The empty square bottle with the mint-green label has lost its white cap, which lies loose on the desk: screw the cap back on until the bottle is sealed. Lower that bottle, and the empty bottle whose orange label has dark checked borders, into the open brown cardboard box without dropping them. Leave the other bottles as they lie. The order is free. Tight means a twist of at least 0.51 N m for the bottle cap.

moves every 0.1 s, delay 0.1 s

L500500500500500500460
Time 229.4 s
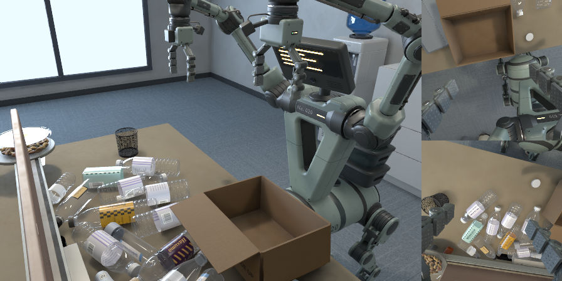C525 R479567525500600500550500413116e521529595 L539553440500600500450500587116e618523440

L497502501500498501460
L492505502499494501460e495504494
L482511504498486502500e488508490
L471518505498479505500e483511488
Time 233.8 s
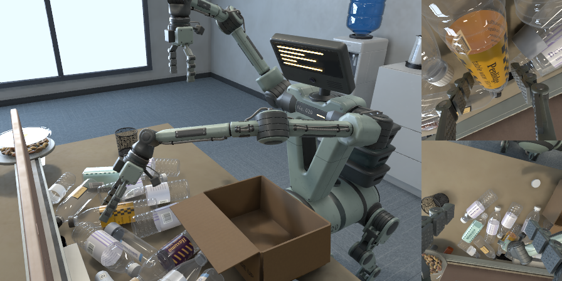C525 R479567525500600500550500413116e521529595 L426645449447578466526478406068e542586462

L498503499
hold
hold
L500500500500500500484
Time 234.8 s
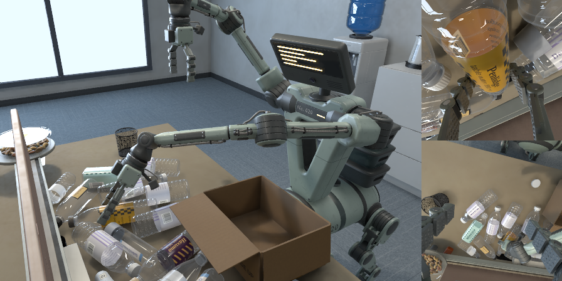C525 R479567525500600500550500413116e521529595 L425646449447578466526478406057e542587463

hold
hold
L501495500
L503487501500500500496
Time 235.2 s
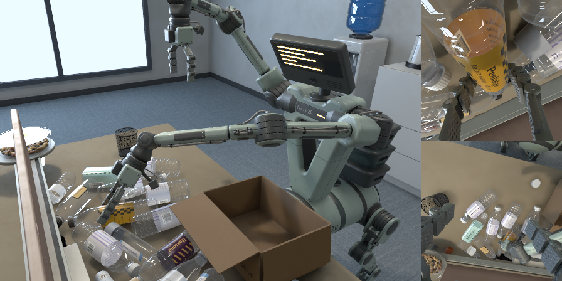C525 R478567525500600500550500413116e521529595 L426645449447578466526477406055e542587462

L507474501
L510464503
L514458502500501499500
L518459502501504498500
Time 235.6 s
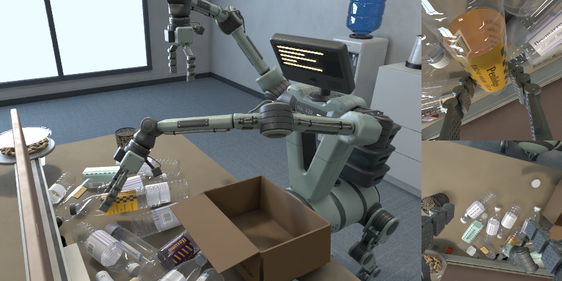C525 R478567525500600500550500413116e521529595 L431629450446578467525477406055e546575457

L527463497501509496500
L538467493501515494500
L545468491502519493500
L547469490502521493500
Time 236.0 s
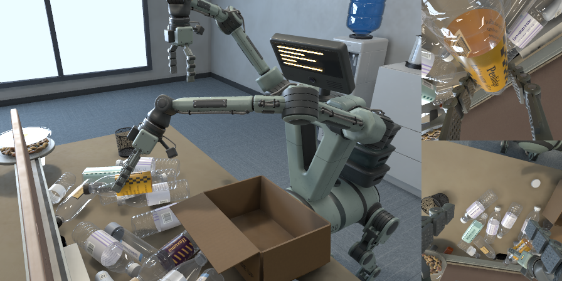C525 R479567525500600500550500413116e521529595 L445616448446581478505477403055e561561441

L548473490502522494500
L550476490502523494500
L552480489502523495500e546497464
L553484488502523496500
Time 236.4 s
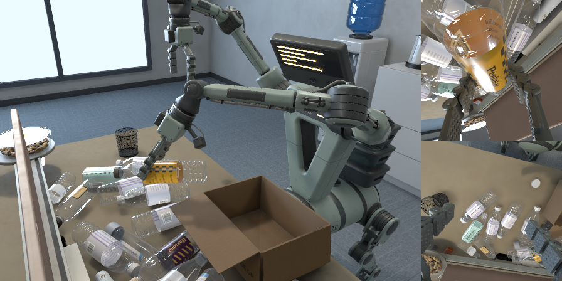C525 R479567525500600500550500413116e521529595 L470604442449586500467480408055e581557423

L554489488502523497500
L555494488502523498500
L556497488503522499500
L556498488503522500500
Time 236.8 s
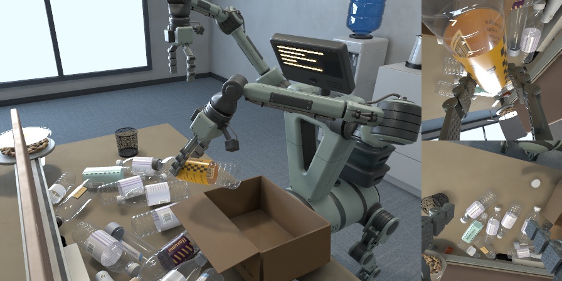C525 R479567525500600500550500413116e521529595 L494601437453586520438483423055e602563409

L554501488503522501500
L551506489503521501500e541521486
L547511490503520501500
L543515491503519502500
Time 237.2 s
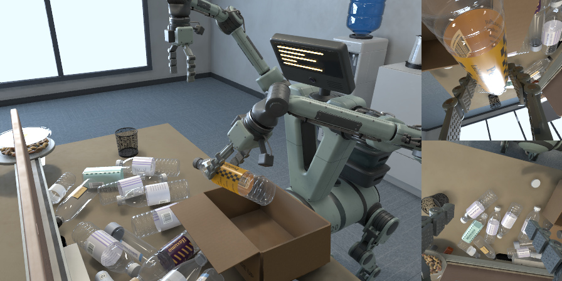C525 R479567525500600500550500413116e521529595 L516603433458583537418483445055e621573402

L534516492503515502500
L523513494502510502500
L512507498501506501500
L505503499
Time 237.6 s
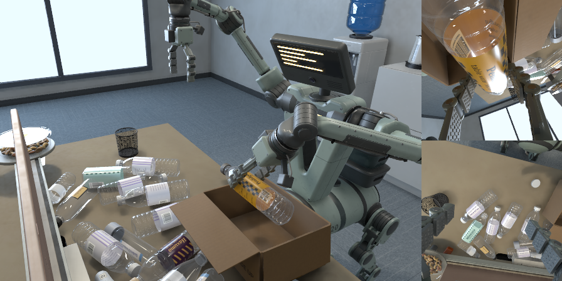C525 R479567525500600500550500413116e521529595 L524608431461581544412482456055e630580400

hold
hold
L499502500
L499509499
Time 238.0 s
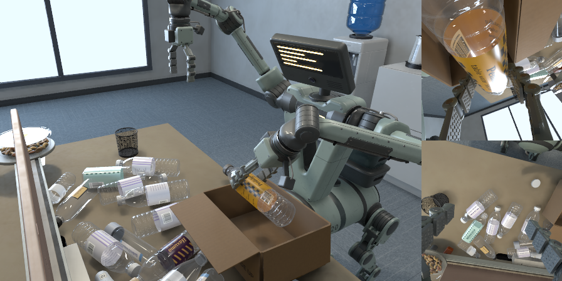C525 R479567525500600500550500413116e521529595 L524608431462581544412483456055e630580400

L499518498
L497530497
L495540496e501510498
L495543495e501508499
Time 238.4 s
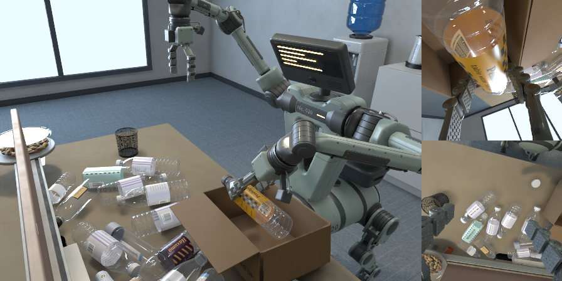C525 R479567525500600500550500413116e521529595 L523621429462581544412483456055e630584399

L496541495
L498538496
L500533498
L501524499
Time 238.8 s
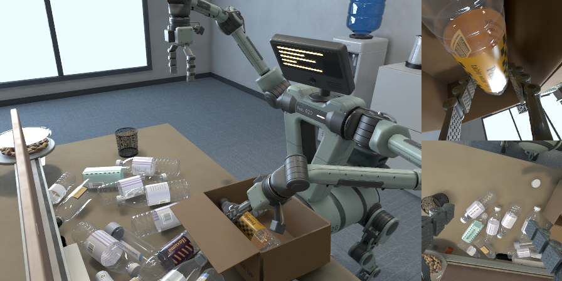C525 R479567525500600500550500413116e521530595 L522638428462581544412483456055e630588399

L501517499
L500512499
L500509500
L500505500
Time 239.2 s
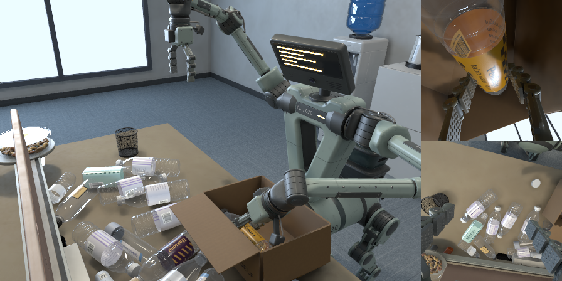C525 R479567525500600500550500413116e521530595 L522644428462581544412482456055e631590399

hold
hold
R500500500500500500460 L500502500500500500513
R500500500500500500460
R500500500500500500460
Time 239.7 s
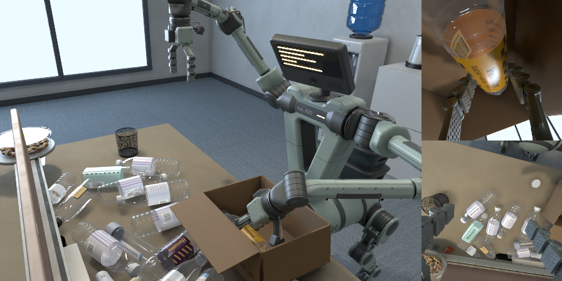C525 R479567525500600500550500413110e521530595 L522644428461581544412482456060e631590399

R500500499500500500460
R500500500500500500465
hold
hold
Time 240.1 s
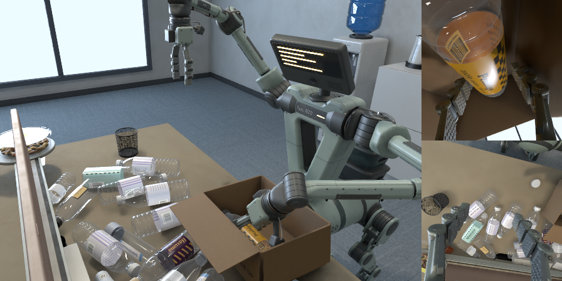C525 R479567525500600500550500413070e521530595 L522644428462581544412482456068e631590399

hold
R499500499 L500498500
R494504498500501500500e493503499 L500491500
R488509496500502501500e485509498 L500483501
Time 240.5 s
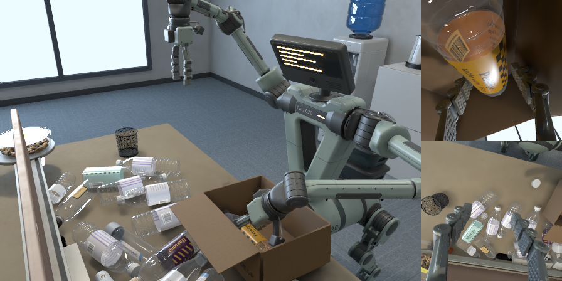C525 R477568524500600500549500413070e519530594 L522641428461581544412482456068e631590399

R478518492500504502500e478517494 L500473502
R469524488499505502500 L500464502
R463528486499506502500 L501457502
R461529485499506503500 L503452504500500499500
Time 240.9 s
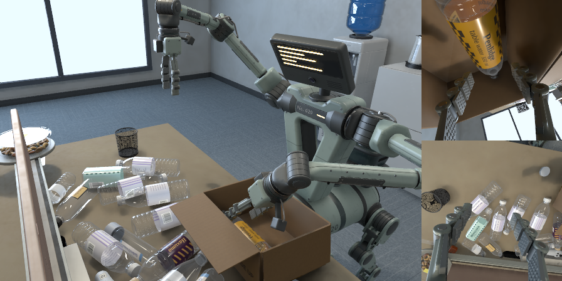C525 R463579519497600500541501409070e511537590 L523625429461581544412482456068e631586399

R461530485499506504500 L503449508500498498500e496481503
R460530485499507504500e482519479 L502450514501496496500e493478504
R460530485499507503500e481522477 L500460526502488490500e486475505
R460530484499506503500 L496471537502480485500e479471507
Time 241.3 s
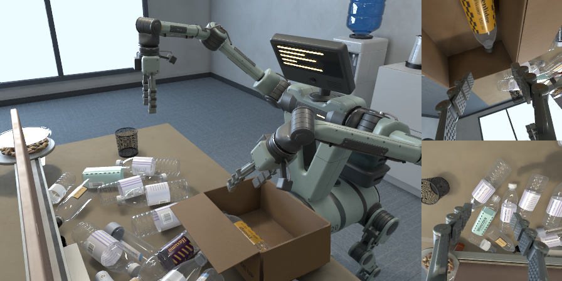C525 R445592512493600499532501405070e503545580 L523605437465585540418492444068e627577401

R461530484499506504500 L494481544501476482500e473468510
R461530485499507504500e485527473 L494489546501474482500e470467513
R461531485499507504500 L493498546501472483500e470467516
R462533486499506504500 L493505545501471484500
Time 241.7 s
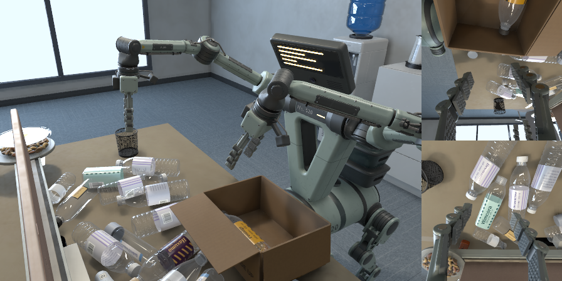C525 R430604507489599499523502403070e496557567 L521601455474592529442509419068e615562407

R469533488498506504500 L494512545500471484500
R475534491498506504500 L494517544499471485500
R483536495499505503500 L494521543497470487500e465472530
R490536497499505503500 L494525539497470488500e465473533
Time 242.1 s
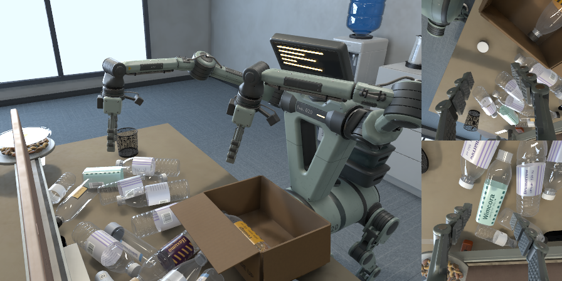C525 R420619503485599499515501401070e493567558 L518609474485597517486515402068e599549418

R495529498499504503500 L495529532496469489500
R497519499499502502500 L497533524495470490500
R500509499 L499536514495472491500
R500502500 L500536505495475493500
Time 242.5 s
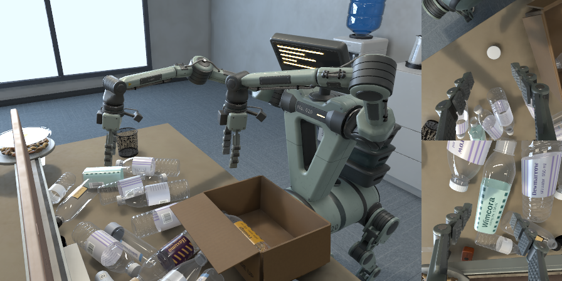C525 R418629502483598498511500401070e492570561 L517623485496600505532506406068e585542432

L500527500496482496500
R500499500500501500500 L501516499498490498500
L500507500499495499500
hold
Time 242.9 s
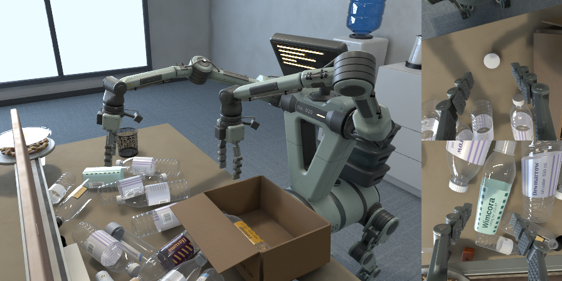C525 R418628502483598498510500400070e492570561 L517631485500600500550500413068e580542436

hold
R500500500
R500502500 L500501500500501500486
R498507500 L499507500
R496514500 L499514499
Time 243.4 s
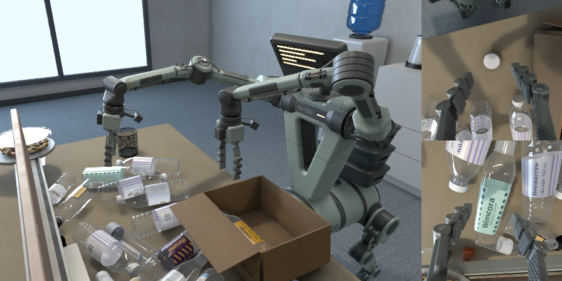C525 R418630503483598498510500401069e492570561 L517632486500600500549500413068e579542436

R494521499 L499521499
R494524499 L499524499
R495523499 L499522500e493505502
R497520500 L500519500
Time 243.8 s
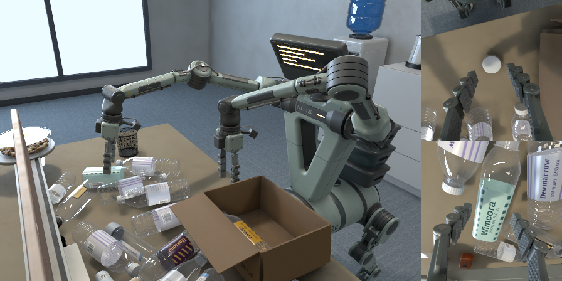C525 R416638502483599498510500401070e490576559 L516641485500600500549499413054e576546436

R497517500 L500517500
R497516500 L500515500
R498514499 L500513500
R498511500 L501511500
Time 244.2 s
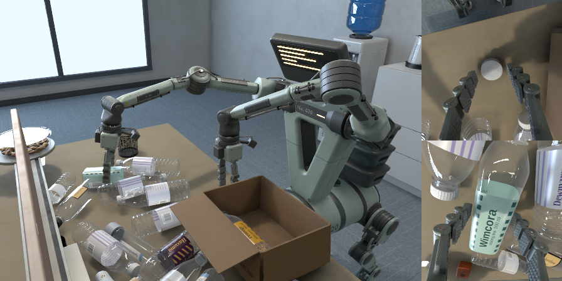C525 R414646502483598498510500401070e490580558 L516648485500600500549500413054e573548437

R499506500 L500507500
hold
R500500500
hold
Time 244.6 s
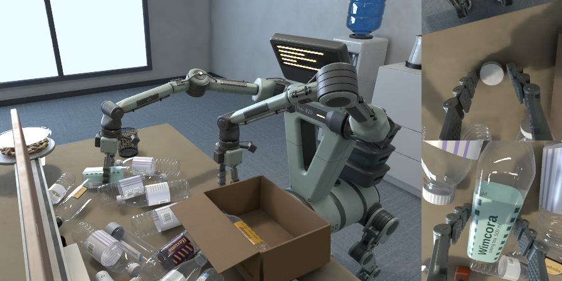C525 R414648502483598498510500401070e489581558 L516651485500600500549500413054e573549437

R500500500500500500482 L500499500500500500473
hold
L500500500
hold
hold
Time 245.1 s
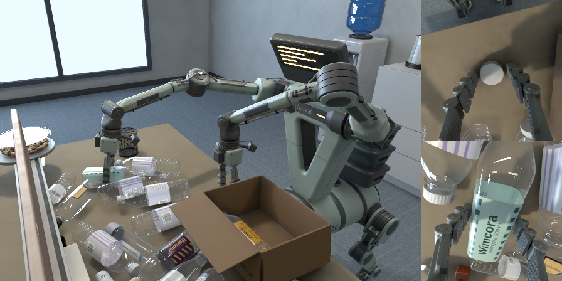C525 R414648502483598498510500401061e489581558 L516651485500600500549499413053e573549437

hold
hold
hold
R500499500 L500499500
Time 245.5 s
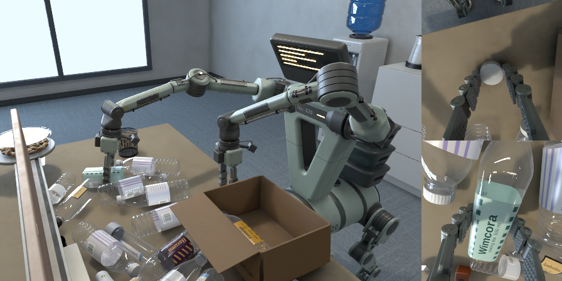C525 R414648502483598498510500401057e489581558 L516651485500600500549499413039e573549437

R500493500500500500493 L500495500
R501484500500500500504 L500489500501499500500
R503472500 L499479499501496501500
R504463499 L499470499501492500500
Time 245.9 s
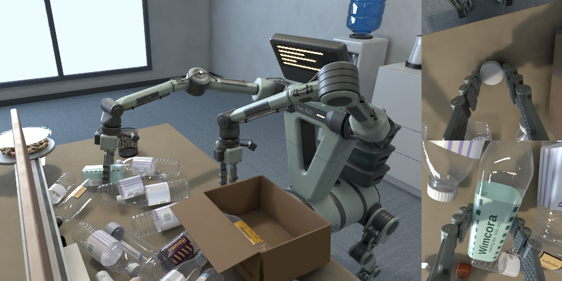C525 R414643502483598498510500401057e490578558 L516647485500600500550500414038e575547436

R507460499498502499500 L498464498502484499500
R513463498495506498500 L496460497504475499500
R521471495489512497500e503473529 L495458497505471499500e518483503
R529478492485517496500 L495457497505470499500
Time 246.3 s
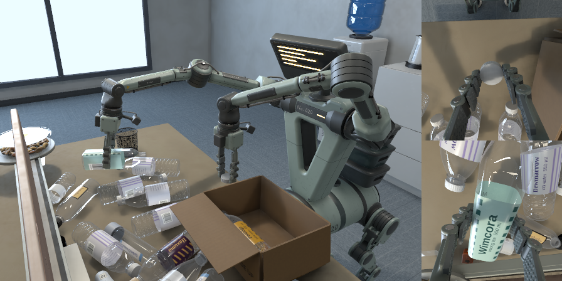C525 R420625501484598491500491400057e492568565 L514628484500600506577504436038e582540436

R534483492483520494500 L495457497505469498500
R535485491482520492500 L495457496505469497500
R535487491483520490500 L494457496505469496500
R534489490483520488500 L494457495505469496500
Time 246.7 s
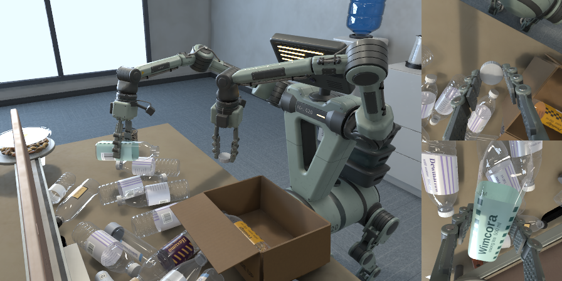C525 R433619497487595473473470408057e493561583 L513611483499599513596504473038e589534439

R534491490483519488500 L492459494505470496500
R535492490484518487500 L490460492505470495500
R536494490484518486500 L488461490505470494500e498498506
R535495490485517485500e506501527 L486463487505470494500e494500505
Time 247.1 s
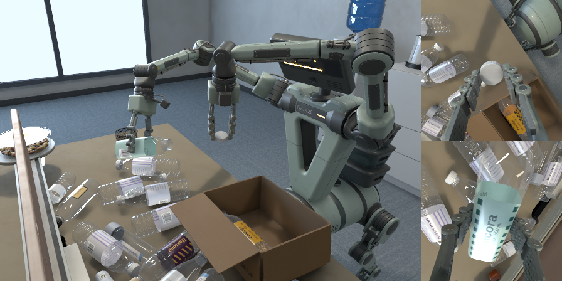C525 R449615493493588453443458430057e496560597 L509593480499598520598497520038e590531442

R535497491485516484500e506501525 L483466485505470493500
R536497491485516483500 L481467482505470493500
R536499490485515482500 L479468481505470493500
R536499490486514481500 L478470479505471492500
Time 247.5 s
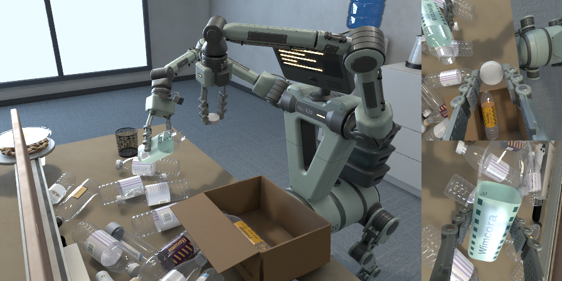C525 R467613488499574433416463461057e498561608 L500575472498596528574483565038e585531447

R536500491487513480500 L479476481505474492500
R536499491487512479500 L482482485504477493500
R534499491487511480500 L487493491503483495500
R531499492489509481500 L490504497502489497500
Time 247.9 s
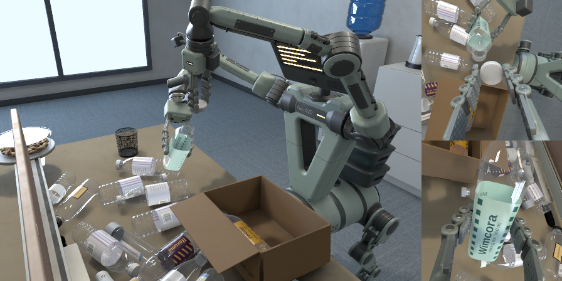C525 R480613484504560420403483482057e500565615 L493567465498594533548472583038e574536451

R524500494492506485500 L494513501501494498500
R514500496495504491500 L498516504
R506500498498501496500 L500514505
L500510504
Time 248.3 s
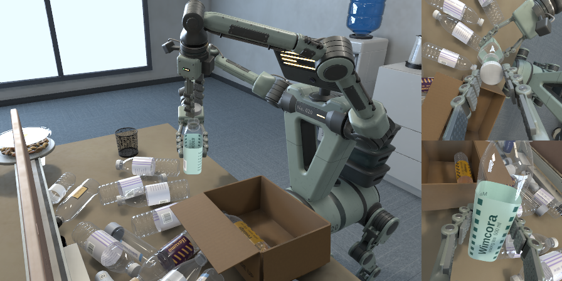C525 R489613481507550414400500492057e500567617 L491573466497594534540469586038e575537450

R500500500500500500500 L499506502
hold
hold
hold
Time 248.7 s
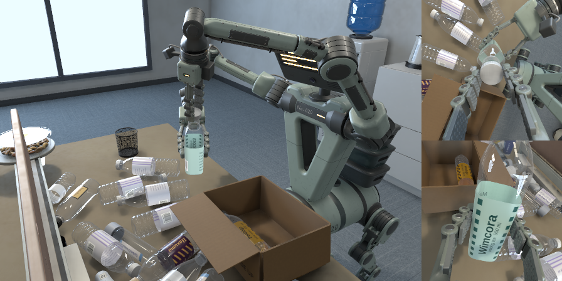C525 R489613481507550414400500492057e500567617 L491574467497594534540470586038e575537450

L500501500
L500503501
L500504501
L500504501
L500504501
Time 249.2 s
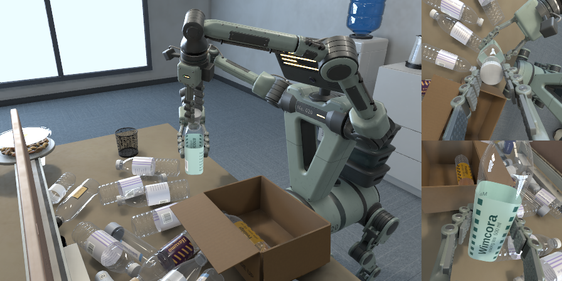C525 R489613481507550414400500492057e500567617 L491575467497594534541469586038e575536449

L499504501
L499504502
L500505502
L500505502
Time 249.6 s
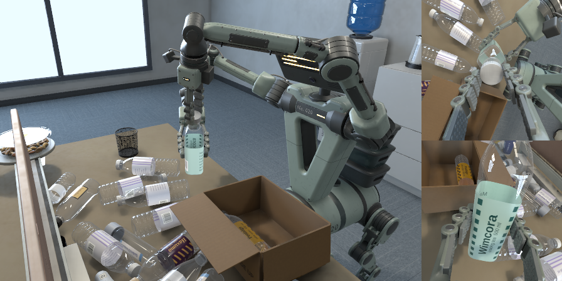C525 R489613481507550414400500492057e500567617 L490578468498594534541469586038e576537449

L500504501
L500504501
L500504501
L500504502
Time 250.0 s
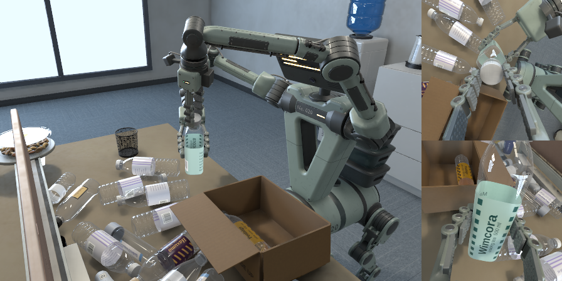C525 R489613481507550414400500492057e500567617 L490579469497594534541470586038e576537448

L500504502
L500503501
hold
R500499500
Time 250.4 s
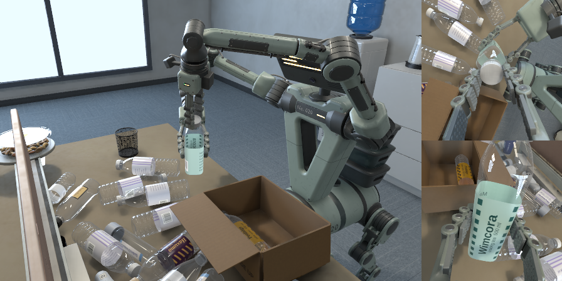C525 R489613482507550414400500492057e500567617 L490580469497594535541469586038e576537448

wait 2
L500502500499521508500
L500502501498542516500
L500503500498550518500e499507491
L500502501498551519500
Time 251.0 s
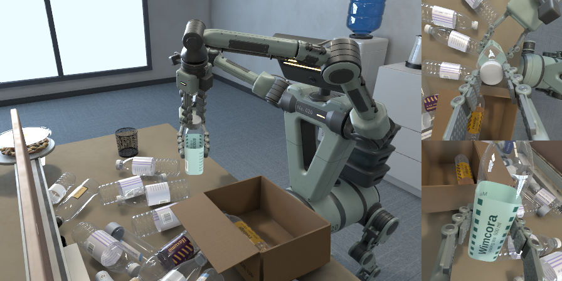C525 R489613482507550414400500492057e500567617 L491581469497594534575479563038e576539445

L499502501498551519500
L500502500498551519500
L499503500499551519500
L500502500499551519500
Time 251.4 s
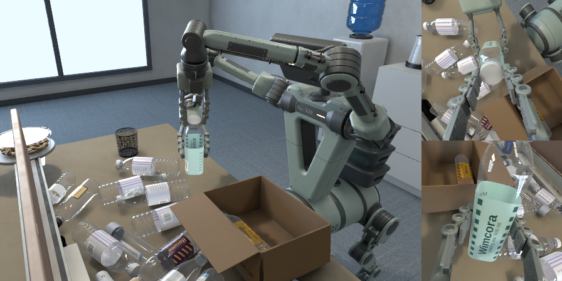C525 R489613482507550414400500492057e500567617 L490581469497594534598509483038e575543441

L500502501498551519500e498508493
L500502501498551519500
L500502501499551518500
L499502500499551518500
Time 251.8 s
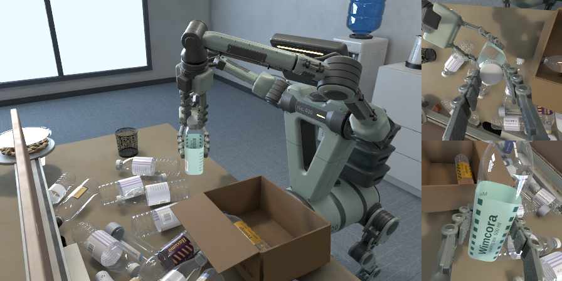C525 R489613482507550414400500492057e500567617 L490581469497594534554530421038e573547438

L500502501499551519500
L500502501499551519500e498508494
L500502501499551518500
L500502501499551518500
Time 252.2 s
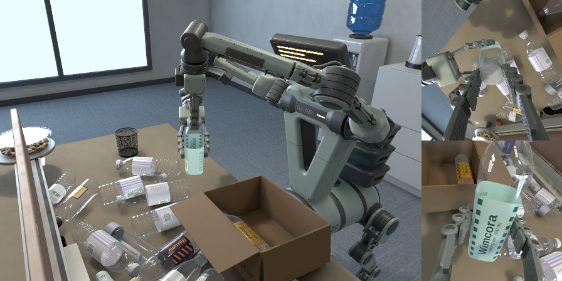C525 R489613482507551414400500492057e500567617 L490581469497594534485534407038e572551436

L500503501499551518500
L500503501499551518500
L500502501499551518500
L500502501498551518500e497508498
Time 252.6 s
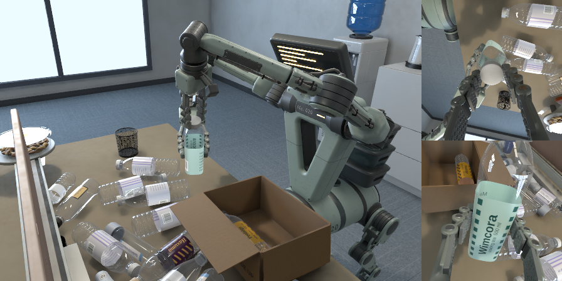C525 R489613482507551414400500492057e500567617 L490581469497594535413515453038e569556434

L500502501498551519500
L500502501499551518500
L500503500498551518500
L500503501498551518500
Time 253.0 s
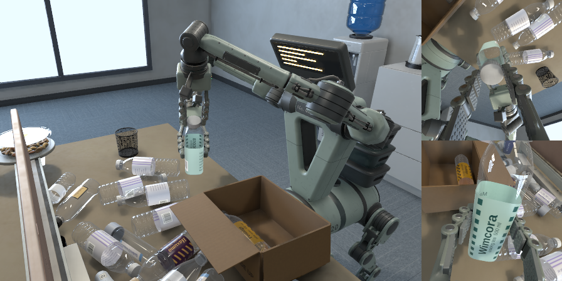C525 R489613482507550414400500492057e500567617 L490581469497594535402491518038e568559433

L500502501498551518500e497505500
L500502501498551518500
L500502501498551519500
L500503500498548517500
